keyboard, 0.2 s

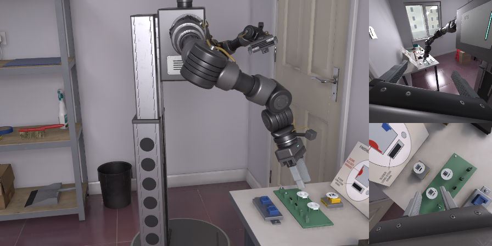R 342 522 1110, 37 90 -22, -52 0 -86, 46. L 355 209 1888, -18 7 -98, -91 36 19, 110. Base. Camera 588, -1 29 96, 100 3 0

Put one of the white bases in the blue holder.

R> d1 f5 w1
